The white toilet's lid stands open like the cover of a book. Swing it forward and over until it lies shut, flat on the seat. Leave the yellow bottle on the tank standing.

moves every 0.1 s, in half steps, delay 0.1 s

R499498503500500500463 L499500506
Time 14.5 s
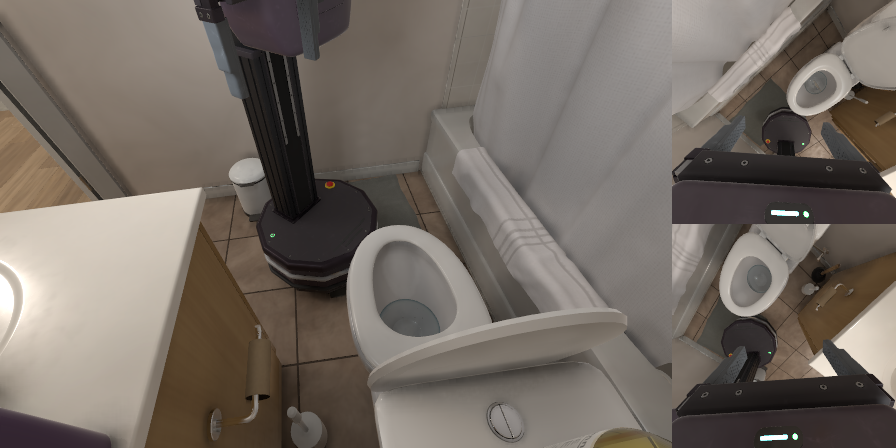C548 R481536345500600500438500421110e412462380 L587526401500600500438500421110e546466466

R502502496498498497500
R506508487495496492500 L498500504
R509516473490492485500
R512522459487488480500
R519526451485486476500
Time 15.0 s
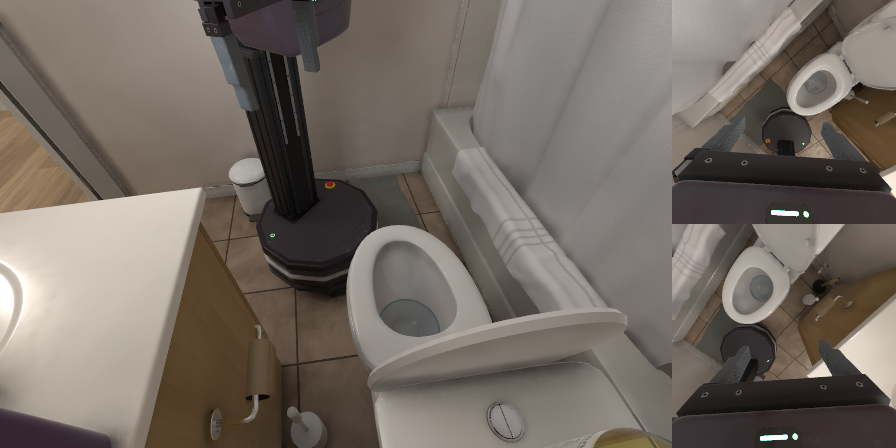C548 R482539340509600495442501418092e409465378 L587526401500600500438500421110e546466466

R524530447483484473500
R524532445482484471500
R524532445482486471500
R524532445482486471500
R526532444480484472500e473560484
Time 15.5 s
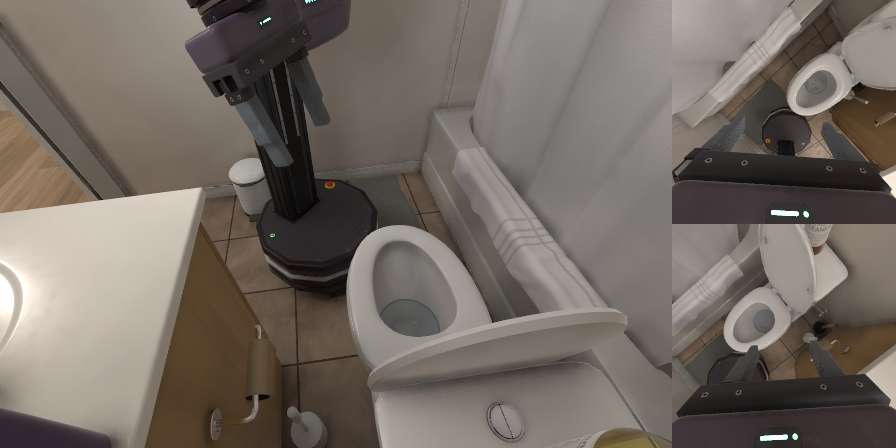C548 R489548325536592484455502411073e398481372 L587526401500600500438500421110e546466466

R527534441480484472500e480554487
R529536441483484473500e488550484
R533540439483484473500e497546481
R534542438483486473500
R535544440484486475500
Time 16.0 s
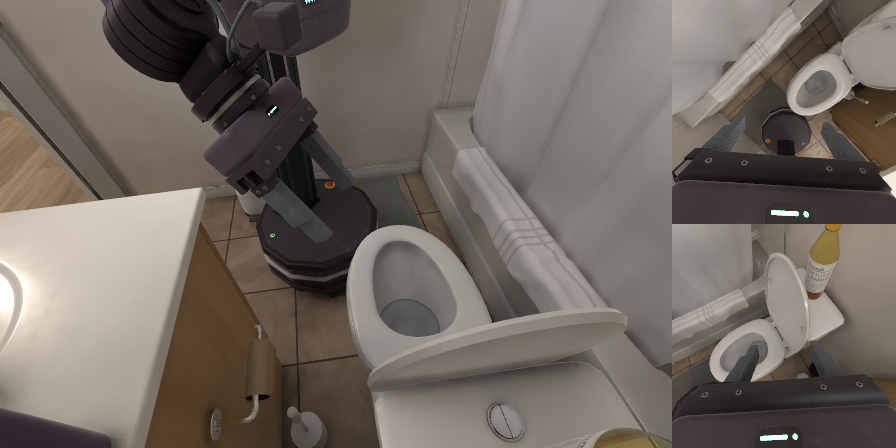C548 R498559307561576478470497405073e394495367 L587526401500600500438500421110e546466466

R538546441484488475500
R539546445486490478500
R538544452488492484500
R537540460491494489500
R532538468496496493500
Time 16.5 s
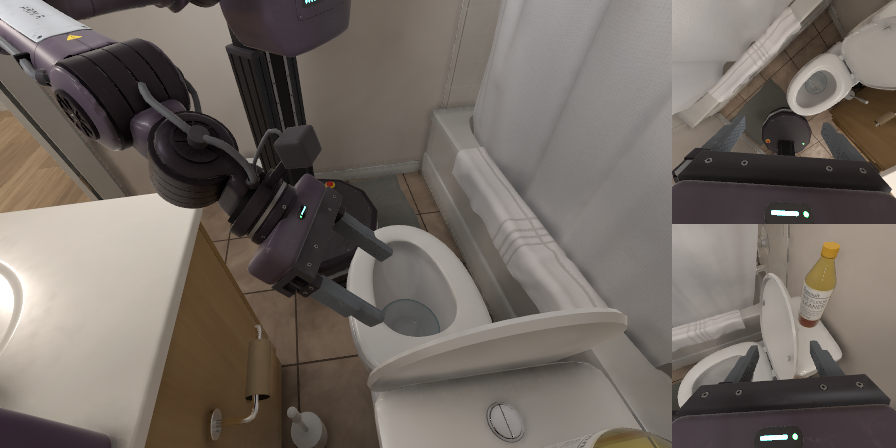C548 R509572292576561478479491403073e399514359 L587526401500600500438500421110e546466466

R531536474498498497500
R534536479
R537536484
R538534485499500498468
R534532490
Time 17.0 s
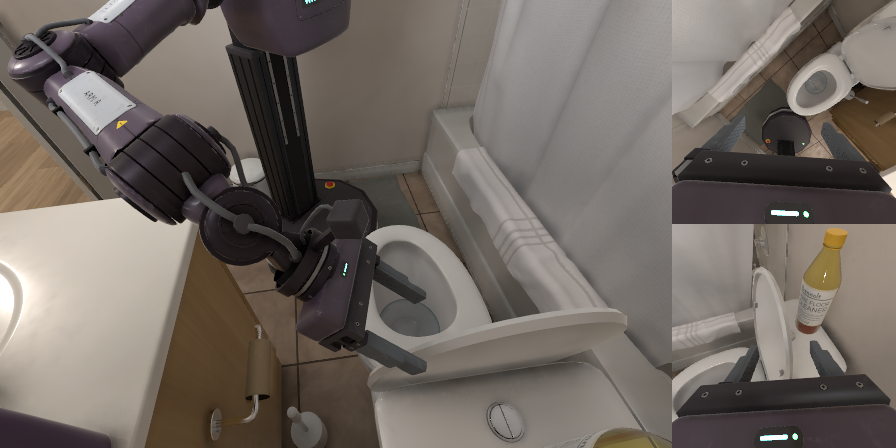C548 R519583285578558478480490402073e410535354 L587526401500600500438500421110e546466466

R532528494
R528522499
R521516503
R511508503
R504502502
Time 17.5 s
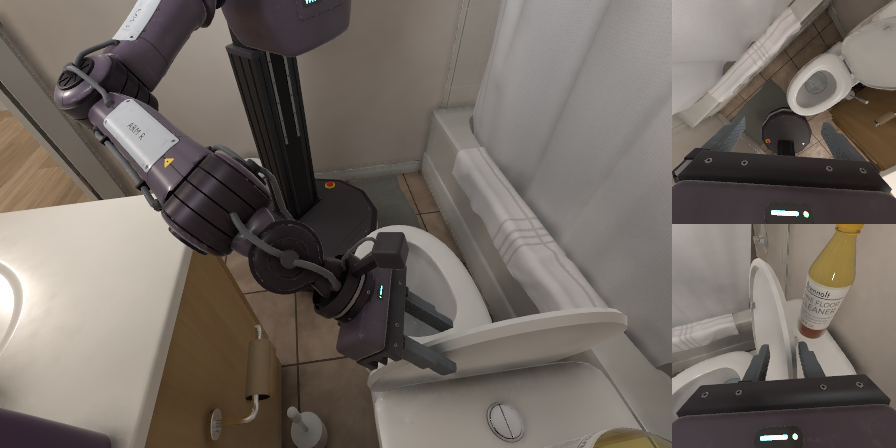C548 R527590283579558478480490402041e419543353 L587526401500600500438500421110e546466466

hold
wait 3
R498496504
R498494504
R499494506
hold
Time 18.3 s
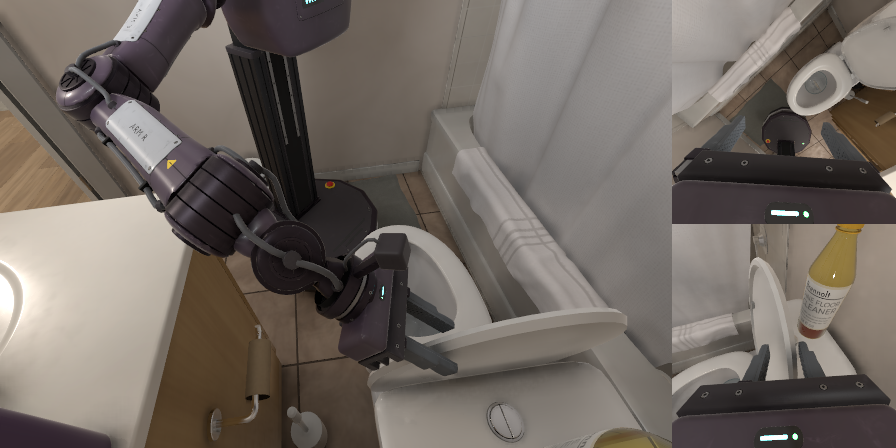C548 R527590283579558478480490403041e420543353 L587526401500600500438500421110e546466466

hold
hold
R497496514498500501497
R495494527494498502500
R495492536492496503500 L499500506
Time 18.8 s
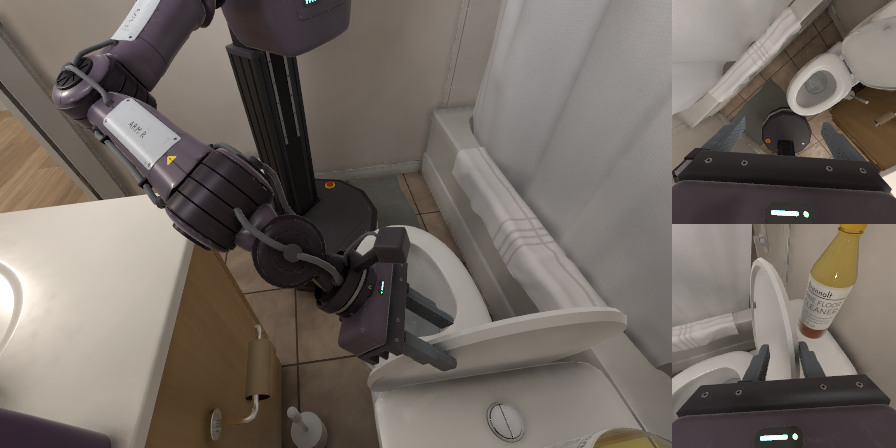C548 R527590285578558477480489403041e419543353 L587526401500600500438500421110e546466466

R493492545492494503500
R495494555489492502500
R493494564488492503496
R492498574486490504500
R493502580486490504497
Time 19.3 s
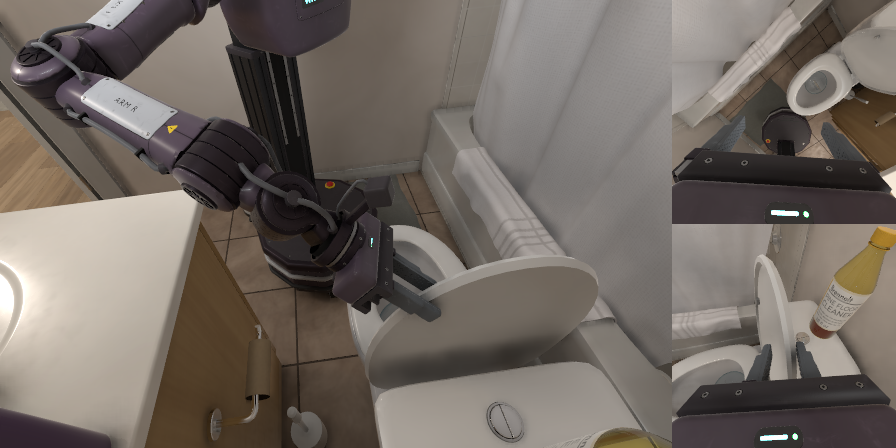C548 R525589299578558476487478403034e408537356 L587526401500600500438500421110e546466466

R493506587484488505500
R492510592483486506497
R492518600480486506500
R491524602480488506500
R489530603481488507500
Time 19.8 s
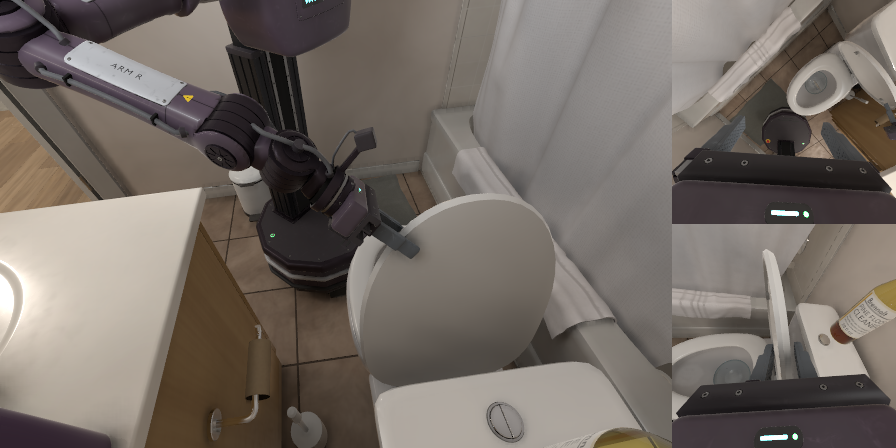C548 R523592324578558476500462408028e400524358 L588526401500600500438500421110e546466466

R489534599481486507503
R489538592483488506500
R492538581484490505505
R493538571486490504500
R494536563488490503507
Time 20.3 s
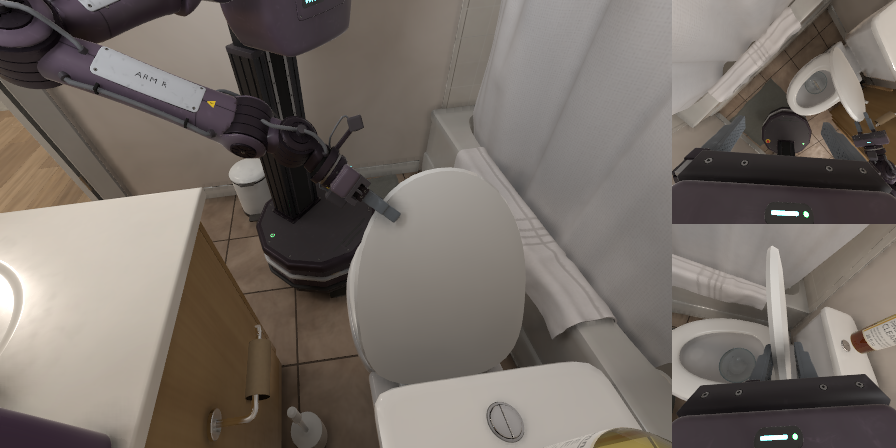C548 R520603349577558475512447416034e399524359 L587526401500600500438500421110e546466466

R494536558489492505500
R495536553489494505500
R496536550490492504500
R495538548490492504505
R497540547490494504500e506548513
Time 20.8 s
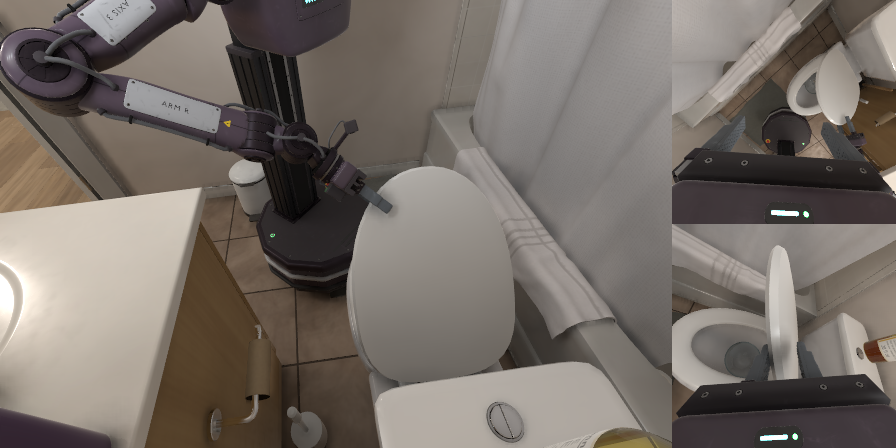C548 R519614364577559475521440423041e399537362 L587526401500600500438500421110e546466466

R495542545490494506505e508550516
R496544543490492506500e507552522
R495550545492492505506e507554526
R495554545490492506500e509556530
R497560547488492507505e513558532
